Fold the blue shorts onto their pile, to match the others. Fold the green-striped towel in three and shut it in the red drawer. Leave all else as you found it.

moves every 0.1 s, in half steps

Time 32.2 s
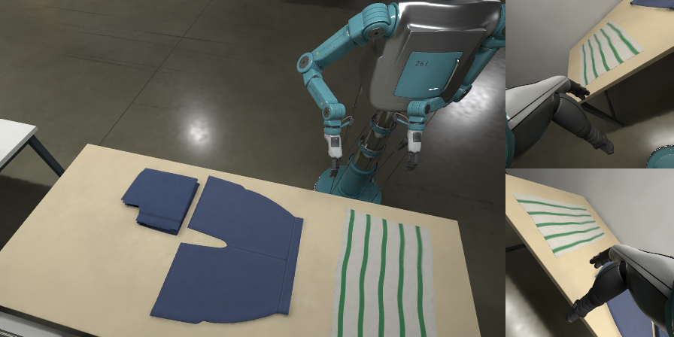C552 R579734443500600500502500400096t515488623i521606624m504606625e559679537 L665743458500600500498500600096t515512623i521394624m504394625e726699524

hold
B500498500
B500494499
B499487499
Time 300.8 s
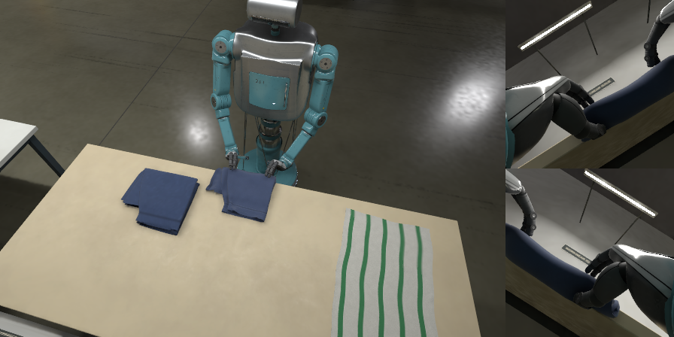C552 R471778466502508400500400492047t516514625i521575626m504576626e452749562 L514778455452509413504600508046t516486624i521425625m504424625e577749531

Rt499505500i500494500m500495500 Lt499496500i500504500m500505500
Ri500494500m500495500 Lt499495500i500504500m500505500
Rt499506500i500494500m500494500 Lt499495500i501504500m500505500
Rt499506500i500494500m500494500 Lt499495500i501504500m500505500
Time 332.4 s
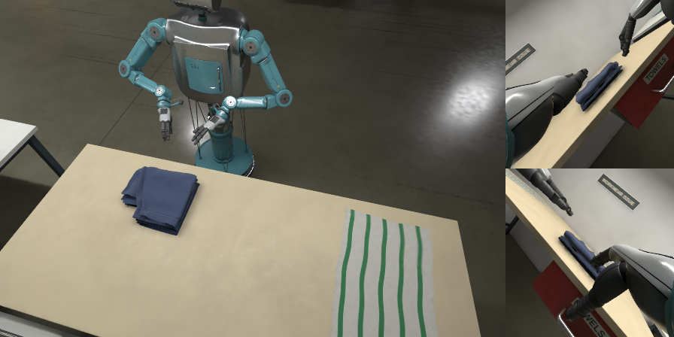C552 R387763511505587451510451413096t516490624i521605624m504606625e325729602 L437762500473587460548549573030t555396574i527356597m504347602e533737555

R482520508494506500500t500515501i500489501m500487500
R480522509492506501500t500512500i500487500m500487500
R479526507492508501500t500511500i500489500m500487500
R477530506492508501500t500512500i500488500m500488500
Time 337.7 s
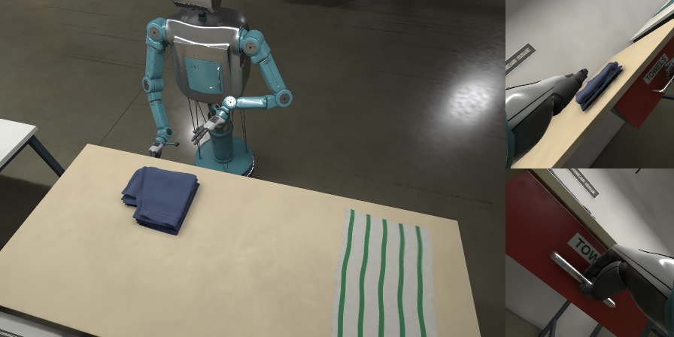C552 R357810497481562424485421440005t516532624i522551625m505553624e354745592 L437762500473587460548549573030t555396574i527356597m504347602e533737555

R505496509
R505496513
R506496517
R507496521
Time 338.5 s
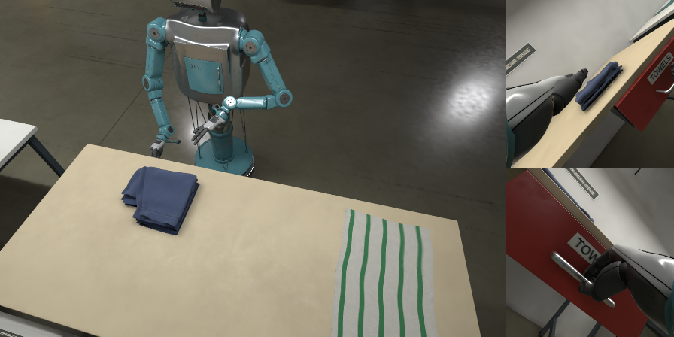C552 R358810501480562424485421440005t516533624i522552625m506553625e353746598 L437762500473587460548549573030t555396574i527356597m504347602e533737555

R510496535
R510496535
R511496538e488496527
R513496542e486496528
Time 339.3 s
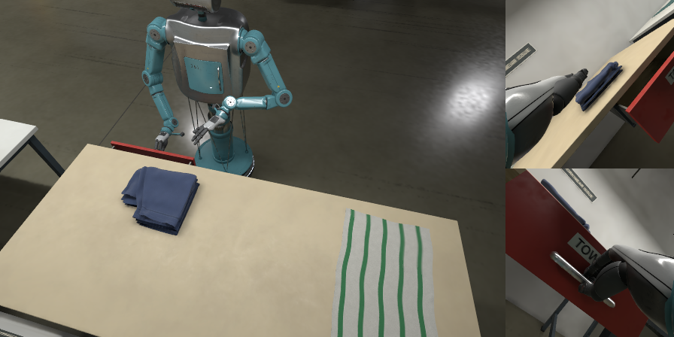C552 R362810517480562424485421440005t516533624i522552625m506553625e350745609 L437762500473587460548549573030t555396574i527356597m504347602e533737555

R513496544
R513496542
R512496540t504530487
R513496538
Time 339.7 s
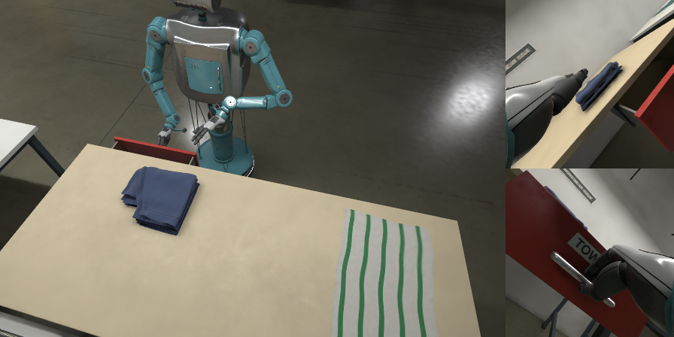C552 R364810526480562424485421440005t516533624i522552625m506553625e350744615 L437762500473587460548549573030t555396574i527356597m504347602e533737555

R512496534
R510496530
R509496525
R508496518
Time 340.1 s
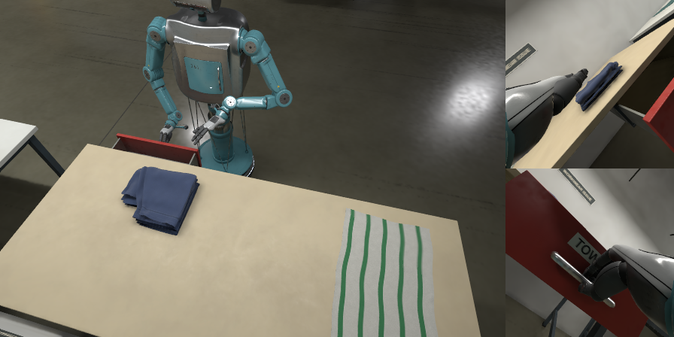C552 R365810532480562424485421440005t516533624i522552625m506553625e350744619 L437762500473587460548549573030t555396574i527356597m504347602e533737555

R506496511
hold
hold
hold
B492500500
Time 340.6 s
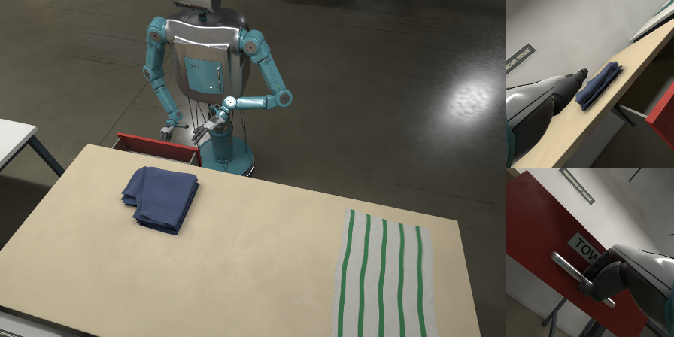C552 R366810533480562424485421440005t516533624i522552625m506553625e350744619 L437762500473587460548549573030t555396574i527356597m504347602e533737555

B477500500
B461500500
B450500500
B445500500
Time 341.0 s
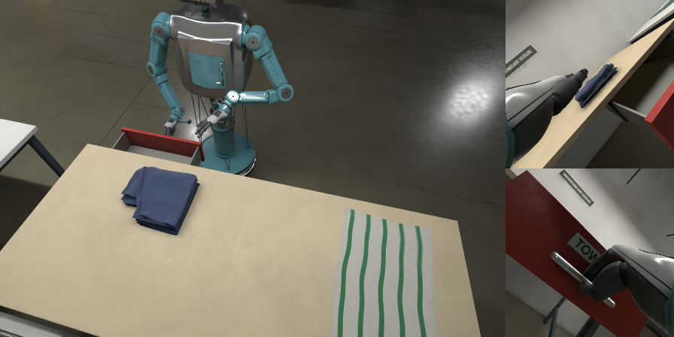C552 R369810547480562424485421440005t516533624i522552625m506553625e353744633 L440762514473587460548549573030t555396574i527356597m504347602e536737569

B446501500
B453501500
B465500501
B480500501
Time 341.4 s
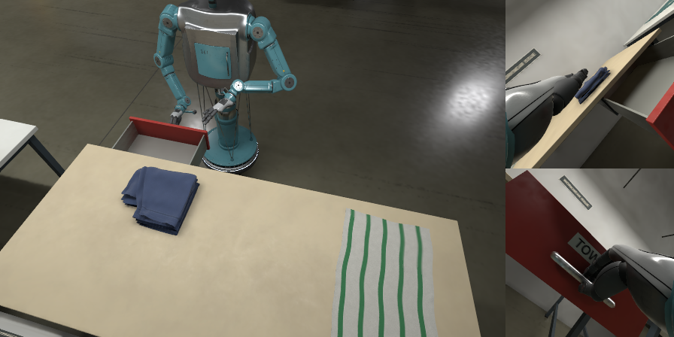C552 R374810568480562424485421440004t516533624i522551625m506553625e358744653 L446762535473587459548549573030t555396574i527356597m504347602e542737590

hold
hold
hold
Rt505530487i497483492m499491495
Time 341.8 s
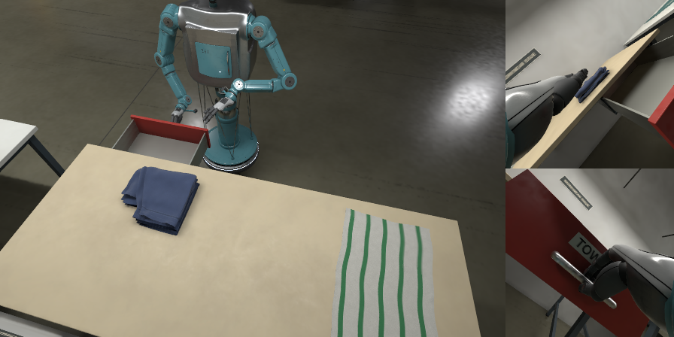C552 R375810569481562424485422440002t516533624i522549624m506550624e359744655 L446762535473587460548549573030t555396574i527356597m504347602e542737591

hold
hold
hold
R502496506500500500500
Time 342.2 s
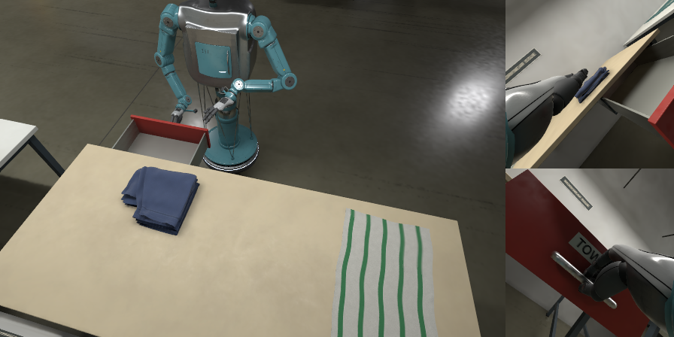C552 R375810569481562424485422440002t516533624i522549624m504550624e359744655 L446762535473587460548549573030t555396574i527356597m504347602e542737591

R503494509
R505494515
R507492521
R508494523
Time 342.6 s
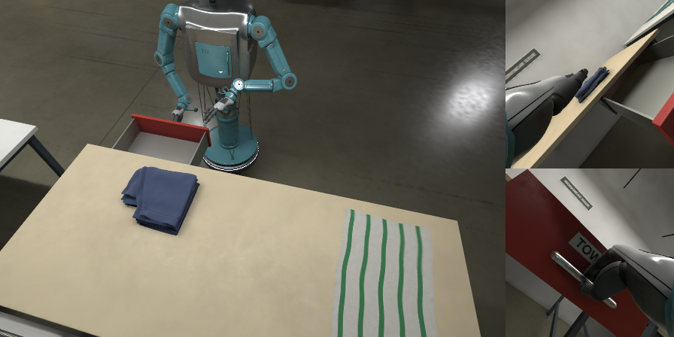C552 R375810572481562424485422439002t516533624i522550624m504551624e358743657 L446762535473587460548549573030t555396574i527356597m504347602e542737591

R507494525
R507494527
R507494527
R509494526
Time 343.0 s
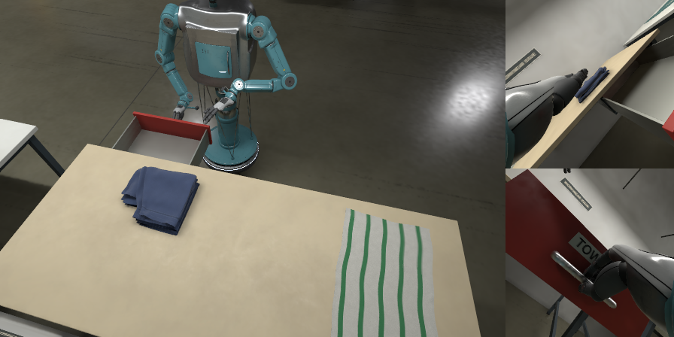C552 R377810577481562424485422439002t516533624i522550625m504551624e359743659 L446762535473587460548549573030t555396574i527356597m504347602e542737591

R508494525
R508494525
R508492525
R508494523
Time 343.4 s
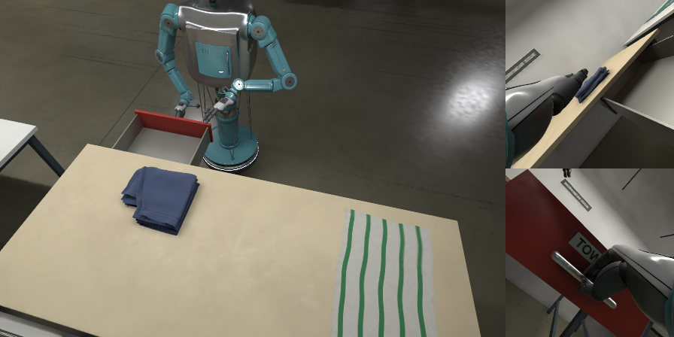C552 R378810581481562424485422439002t516533624i522550624m504550624e359742662 L446762535473587460548549573030t555396574i527356597m504347602e542737591

R506494517
R504494511
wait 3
Rt503516495i498491496m500496498
Rt500499500i500499500m500499500
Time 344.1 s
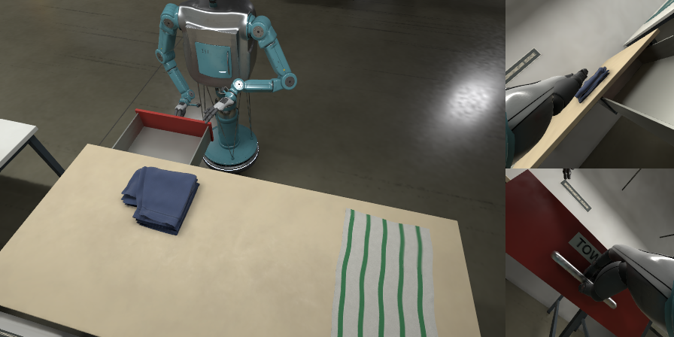C552 R378810583481562424485422439002t516533624i522550625m504551624e359742663 L446762535473587460548549573030t555396574i527356597m504347602e542737591

Ri500501500m500501500
Rt500500499i500501500m500502500
Rt500500499i500502499m500502499
Rt501500500i500503500m500503500
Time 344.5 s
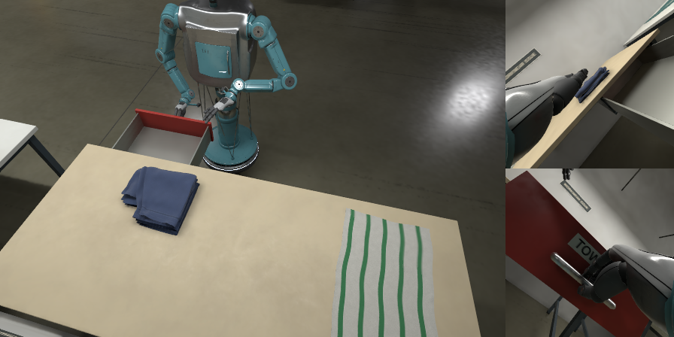C552 R378809583481562424485422440009t515529624i522552625m504553624e359742663 L446762535473587460548549573030t555396574i527356597m504347602e542737591

Rt500494500i501513500m500512500
Rt500488500i500520500m500517501
Rt500484500i499520501
Rt500491500m500513501
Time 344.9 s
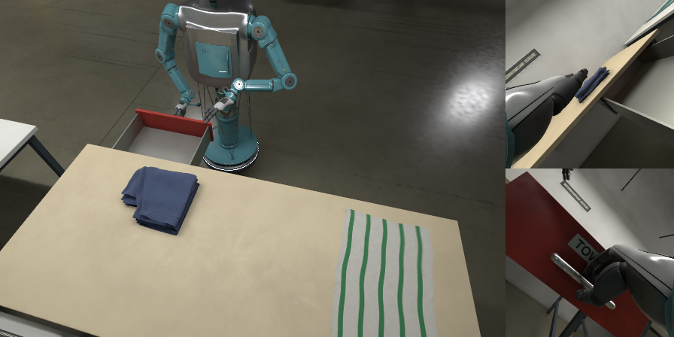C552 R378809583481562424485422440037t516518624i522571625m504568625e359742663 L446762535473587460548549573030t555396574i527356597m504347602e542737591

Rt500499500
hold
hold
hold
R502494506
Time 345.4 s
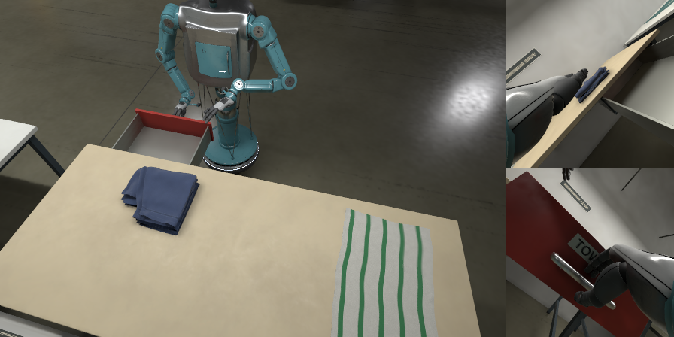C552 R378809583481562424485422440045t516517624i521576626m504576626e359742663 L446762535473587460548549573030t555396574i527356597m504347602e542737591

R506486517
R507480525
R506474530
R505466526
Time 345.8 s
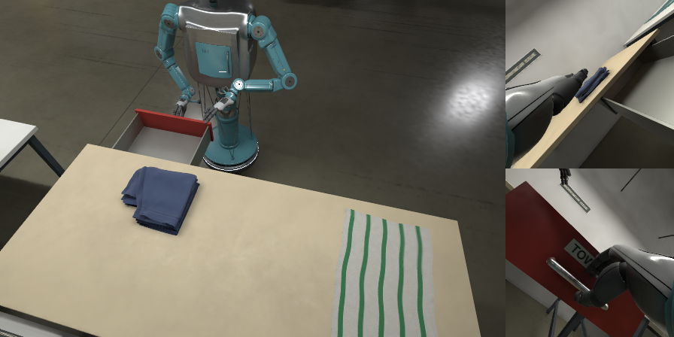C552 R380805588481562424485422440044t516517624i521576626m504576626e357739668 L446762535473587460548549573030t555396574i527356597m504347602e542737591

R504458518502500499500e471476521
R504450511504500499500
R503444508506500498500
R502438506506500498500
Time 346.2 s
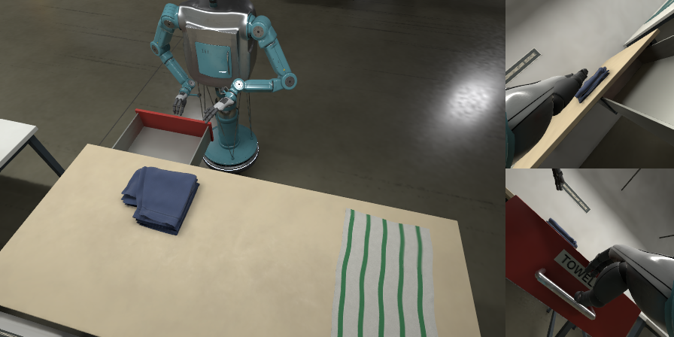C552 R380797591481564426485423438044t516517624i521576626m504576626e351733673 L446762535473587460548549573030t555396574i527356597m504347602e542737591

R499434504506500498500
R500434500
R501436496502500499500
R502438493502500499500
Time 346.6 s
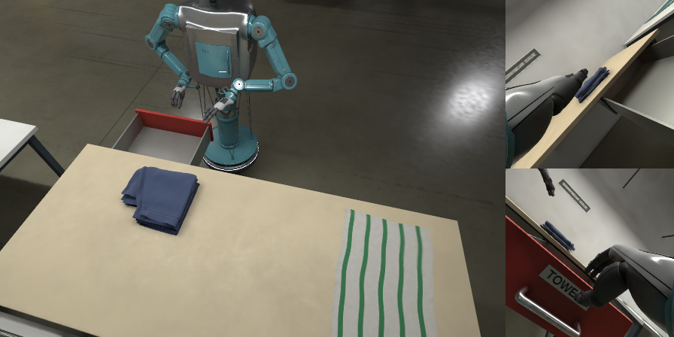C552 R381781591482568429483426434044t516517624i521576626m504576626e344726677 L446762535473587459548549573030t555396574i527356597m504347602e542737591

R503438490504500499500e472476499
R502442487
R501444485502500499500
R501450485
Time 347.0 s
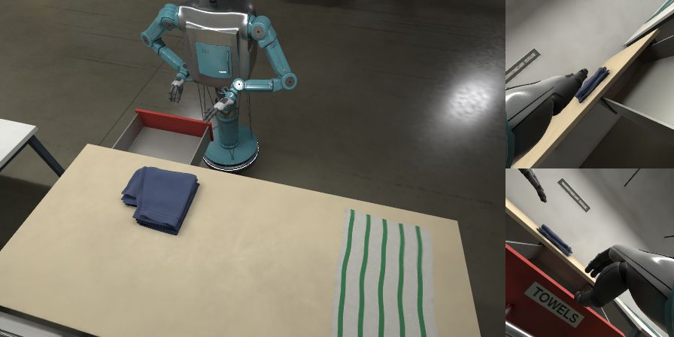C552 R381769589482570430483428433044t516517624i521576626m504576626e339722677 L446762535473587460548549573030t555396574i527356597m504347602e542737591

R501454485502500499500
R502460482
R501464485
R501474489500500500500
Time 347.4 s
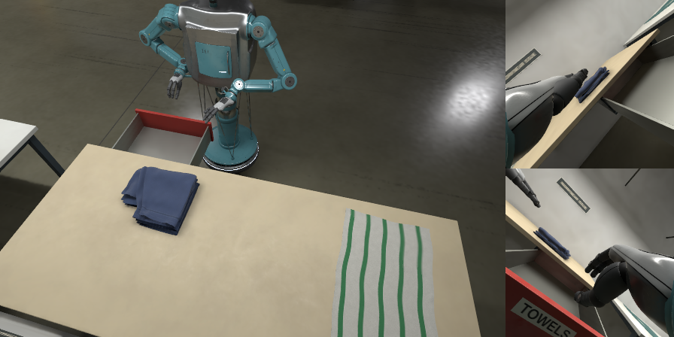C552 R381760586483570431483429432044t516517624i521576626m504576626e337720676 L446762535473587459548549573030t555396574i527356597m504347602e542737591

hold
hold
R499500498
hold
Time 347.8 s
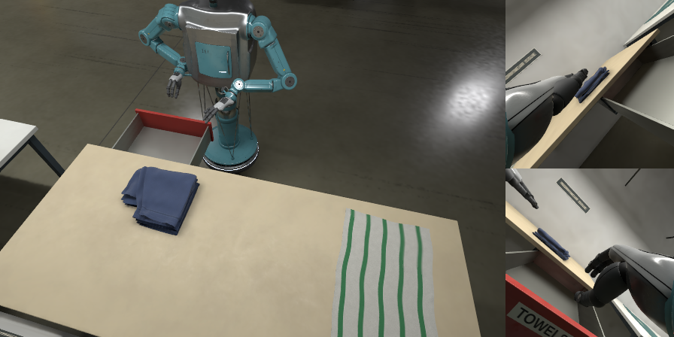C552 R381759585483571431483429432044t516517624i521576626m504576626e337720676 L446762535473587460548549573030t555396574i527356597m504347602e542737591

R500500500
B501501500
B501504500
B502509500
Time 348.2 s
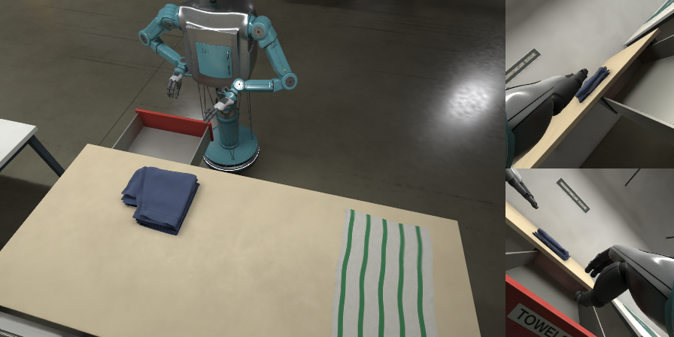C552 R382759585483571431482429432044t516517624i521576626m504576626e338720675 L447762535473587459548549573030t555396574i527356597m504347602e543737591

B503514500
B504519500
B504523500
B505528500
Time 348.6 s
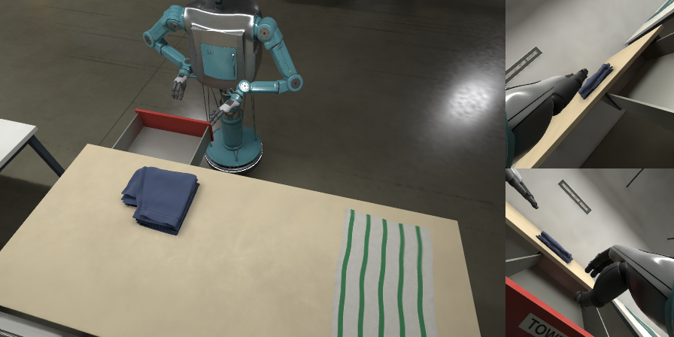C552 R390759581483571431482429432044t516517624i521576626m504576626e345720672 L455762531473587459548549573030t555396574i527356597m504347602e550737587

B506532500
B507536500
B508540499
B508544499
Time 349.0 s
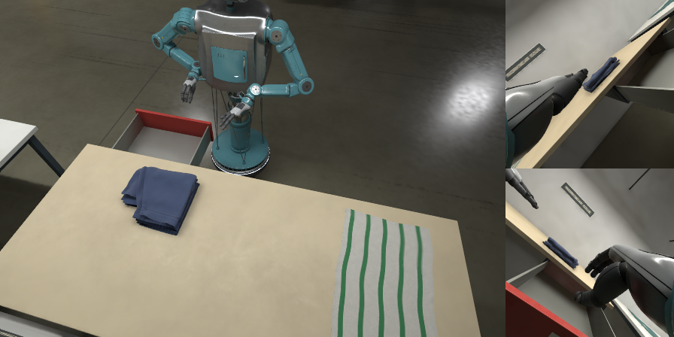C552 R405759574483571431482429432044t516517624i521576626m504576626e359720666 L470762524473587460548549573030t555396574i527356597m504347602e564737580

B509548500
B510551500
B510555500
B511558500
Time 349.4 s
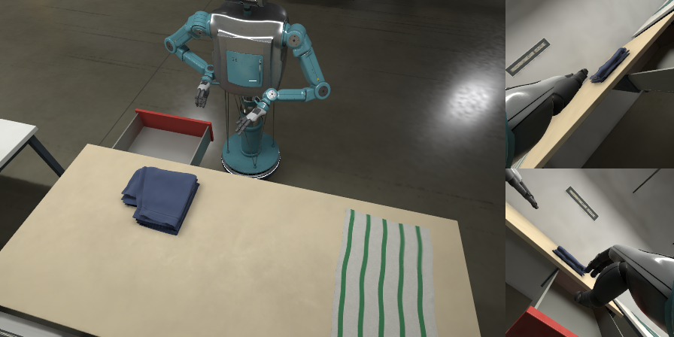C552 R427759564483571431482429432044t516517624i521576626m504576626e380720656 L491762514473587460548549573030t555396574i527356597m504347602e585737571

B512560499
B512563499
B512565500
B513567500
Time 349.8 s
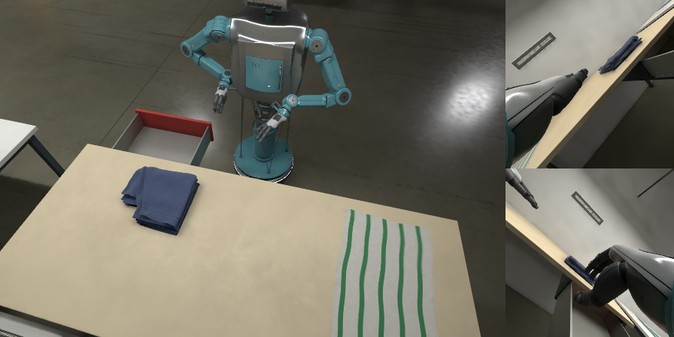C552 R449759554483571431482429432044t516517624i521576626m504576626e405720645 L514762504473587460548549573030t555396574i527356597m504347602e610737559

B513569500
B513571499
B514572499
B514573500
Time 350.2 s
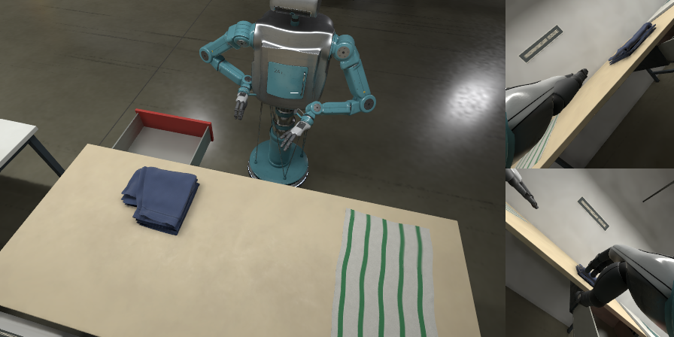C552 R481759539482571431482429432044t516517624i521576626m504576626e434720632 L546762489473587460548549573030t555396574i527356597m504347602e638737546

B514573500
B514573499
B514574499
B514573500
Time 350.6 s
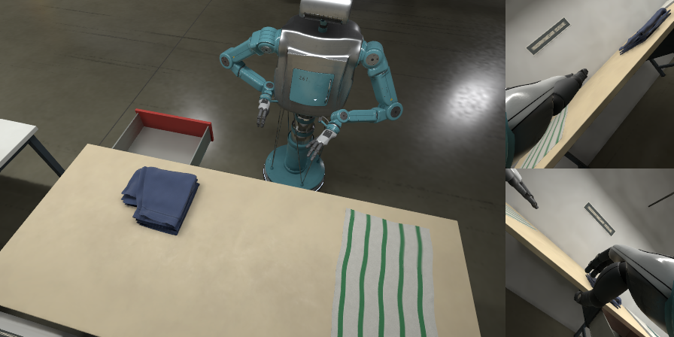C552 R507759527482571431482429432044t516517624i521576626m504576626e463720618 L571762477473587460548549573030t555396574i527356597m504347602e668737532

B514572500
B514571500
B513570499
B513569499
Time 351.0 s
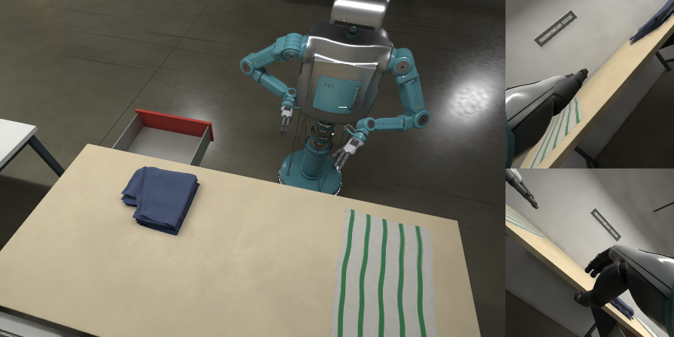C552 R536759513482571431482429432044t516517624i521576626m504576626e492720604 L600762463473587460548549573030t555396574i527356597m504347602e697737518

B512567500
B512565500
B512562500
B512559499
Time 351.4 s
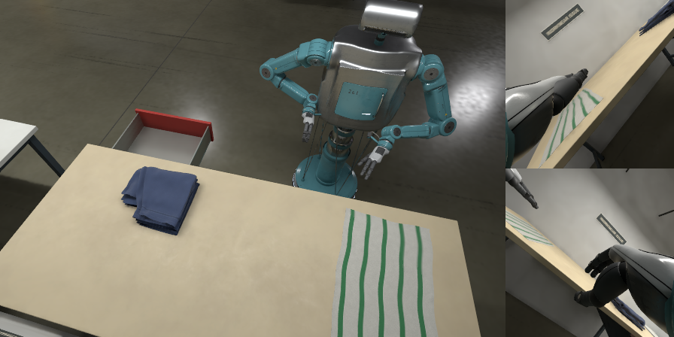C552 R565759499482571431482429432044t516517624i521576626m504576626e519720592 L630762449473587460548549573030t555396574i527356597m504347602e723737506

B511556499
B510553500
B509550500
B509546500
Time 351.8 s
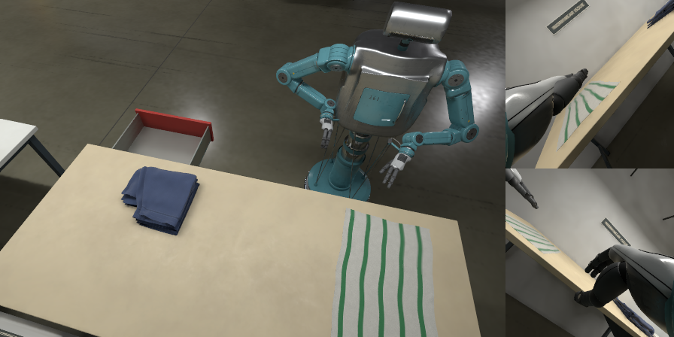C552 R586759490482571431482429432044t516517624i521576626m504576626e540720582 L650762439473587460549549573030t555396574i527356597m504347602e745737495

B508543500
B507539500
B506534500
B506530500
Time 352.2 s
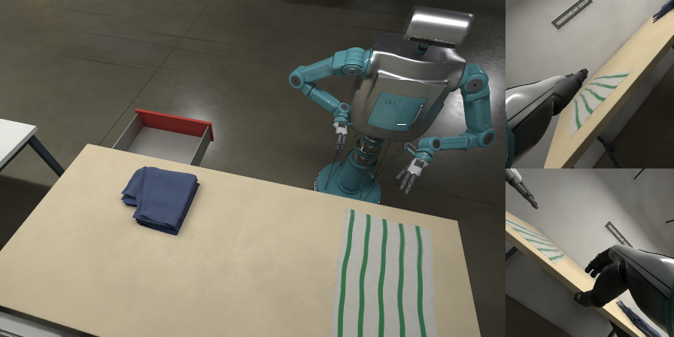C552 R601759483482571431482429432044t516517624i521576626m504576626e556720575 L666762432473587460549549573030t555396574i527356597m504347602e760737488

B505526499
B504521499
B503516500
B502512500
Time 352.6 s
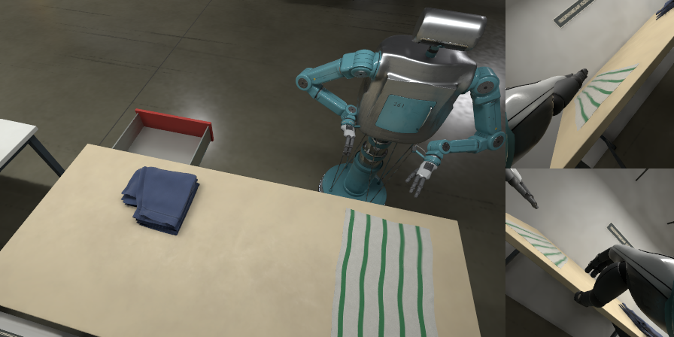C552 R609759479482571432482429432044t516517624i521576626m504576626e565720571 L673762429473587460549549573030t555396574i527356597m504347602e769737483

B502507500
hold
hold
hold
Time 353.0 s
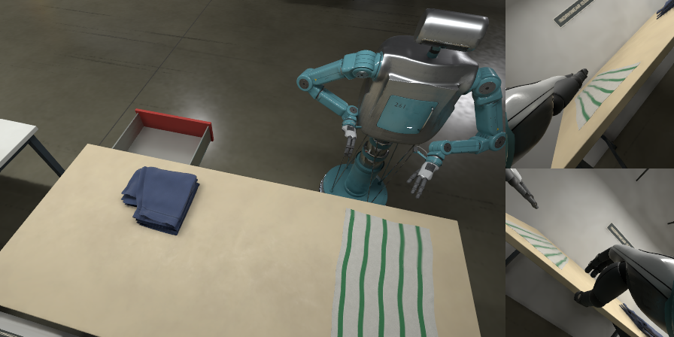C552 R610759478482571432482429432044t516517624i521576626m504576626e567720570 L674762428473587460549549573030t555396574i527356597m504347602e771737483

hold
hold
hold
hold
Lt504502502i499502503
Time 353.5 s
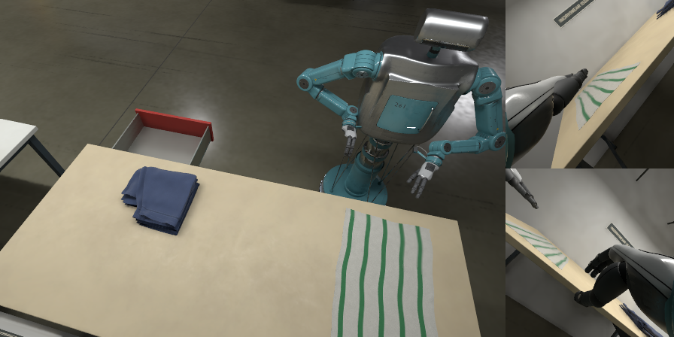C552 R610759478482571431482429432044t516517624i521576626m504576626e566720570 L674762428473587460549549573030t556396574i527356597m504347602e771737483

Lt520521514i498511512m500507507
Lt520550532i496522520m500519515
Lt496577545i495530522m500533520
Lt452590537i497521513m500532514
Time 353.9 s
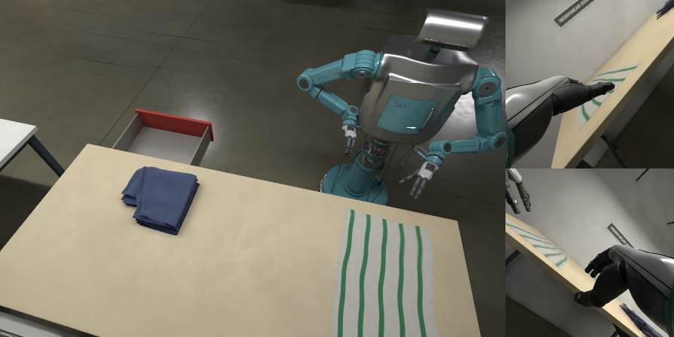C552 R610759478482571431482429432044t516517624i521576626m504576626e566720570 L674762428473587460549549573064t570457614i522382619m504373621e771737483

Lt443569518i498517508m500527507
Lt462539502
Lt486517497m500507501
Lt494507498
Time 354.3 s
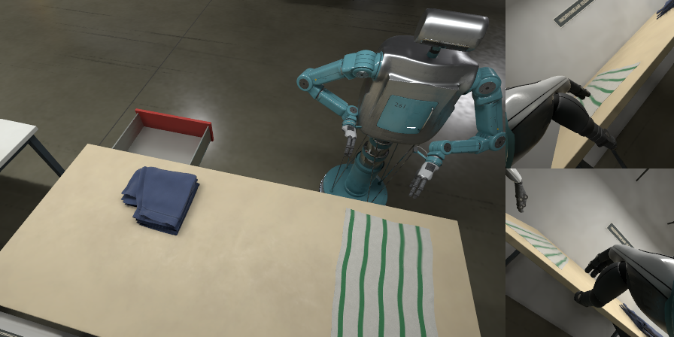C552 R610759478482571432482429432044t516517624i521576626m504576626e566720570 L674762428473587460549549573096t522510624i521398625m504393625e771737483

L499498498t493503499
L496492495498500505500
L490482489493500511500
L481470483490500519500e495500493
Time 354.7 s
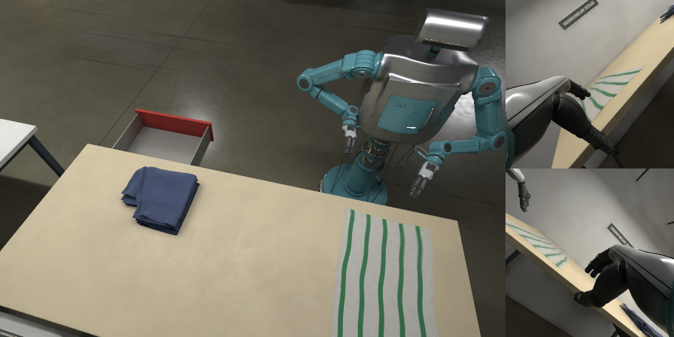C552 R610759478482571431482429432044t516517624i521576626m504576626e566720570 L672759426468585457546553571096t515513623i521399626m504394625e770737483

L475454477485500524500e493500487
L469442473483504529500e492500488
L463430475479508537500e490502489
L459422481478512540500e488500485
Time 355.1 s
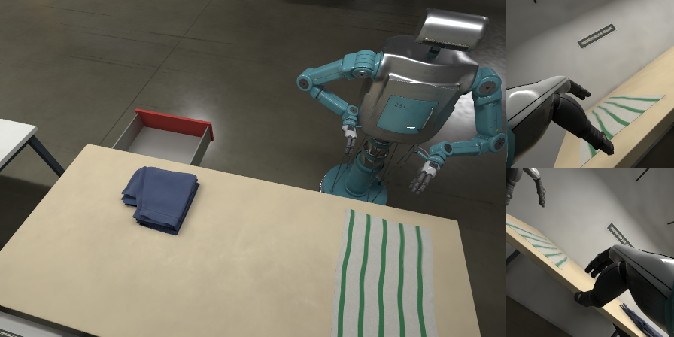C552 R610759478482571431482429432044t516517624i521576626m504576626e566720570 L665746421448568449534572561096t515513623i521399626m504394625e769737480

L454418491478520540500e486500484
L451416500477528538500e485500482
L450422514479536535500e483500481
L448432527482542528500e482500479
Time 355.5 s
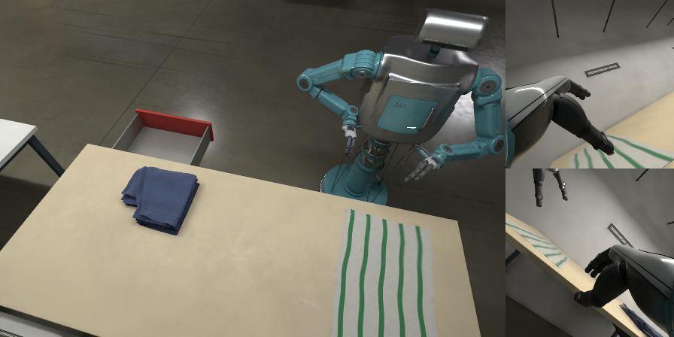C552 R610759478482571432482429432044t516517624i521576626m504576626e566720570 L653728422423544454524587543096t515513623i521399626m504394625e766737476

L449450535485546518500e480500480
L451472541492550507500e479500478
L455496541498550494500
L461520535503546480500e480494473
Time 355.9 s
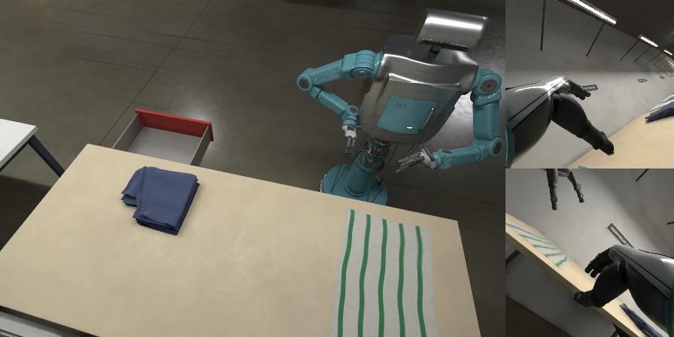C552 R610759478482571431482429432044t516517624i521576626m504576626e566720570 L643724432411541482535589528096t515513623i521399626m504394625e761737472

L470542528511542464500e482486462
L481562513516534450500e481482458
L497574492521520439500e479482459
L515576469523506432500
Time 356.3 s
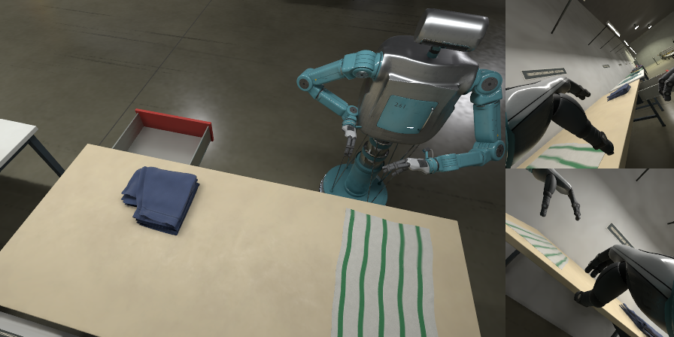C552 R610759478482571432482429432044t516517624i521576626m504576626e566720570 L641738434431572506570566527096t515513623i521399626m504394625e757734463

L531574449523488432500
L545566431521472435500
L557552420521458439500
L563536414517448445500
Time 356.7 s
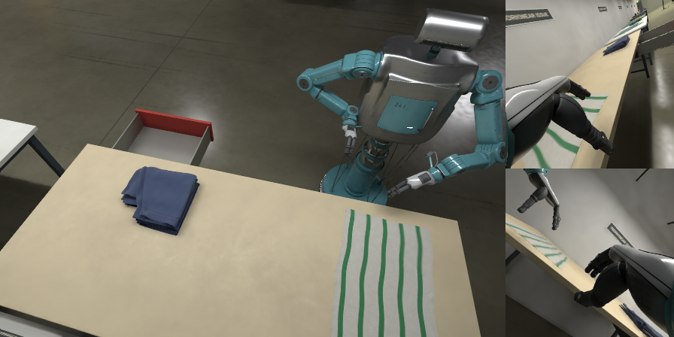C552 R610759478482571432482429432044t516517624i521576626m504576626e566720570 L652752419467594508582524552096t515513623i521399626m504394625e753730456

L567522413510442452500e482476468
L570508416507438459500e487474471
L569498425504438469500e487478475
L562490435500442477500e489482481
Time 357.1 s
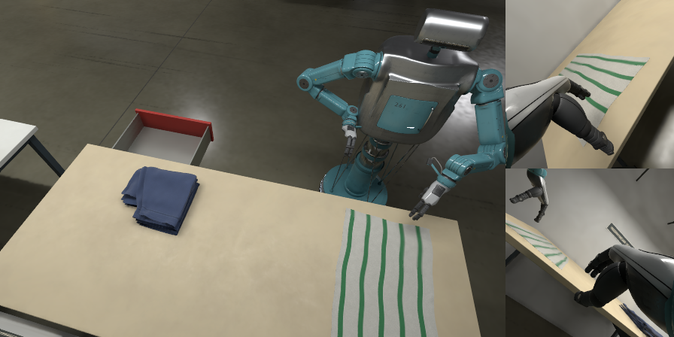C552 R610759478482571432482429432044t516517624i521576626m504576626e566720570 L668754401491599504554501584096t515513623i521399626m504394625e750725450

L553486447498450482500
L545484459497458486500
L534486471497466491500
L525490481495476493500
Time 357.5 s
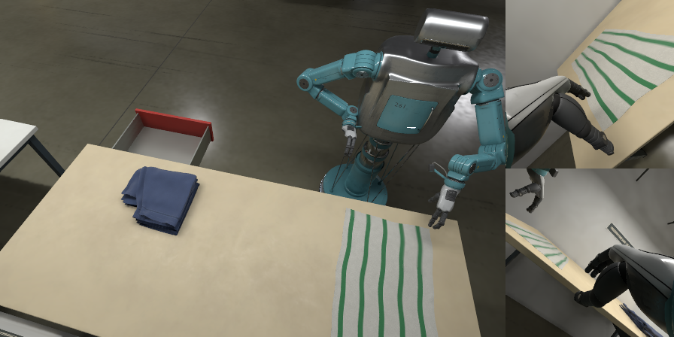C552 R610759478482571432482429432044t516517624i521576626m504576626e566720570 L677750393499600501528499596096t515513623i521399626m504394625e748722447

L513494489
L505498496499496498500
hold
hold
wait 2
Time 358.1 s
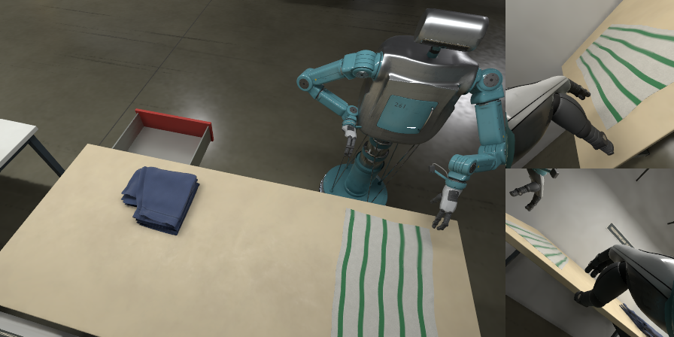C552 R610759478482571431482429432044t516517624i521576626m504576626e566720570 L678750392500600500524500597096t515513623i521399626m504394625e747722447

hold
L498500501
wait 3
R501500497
R508496493497496497500
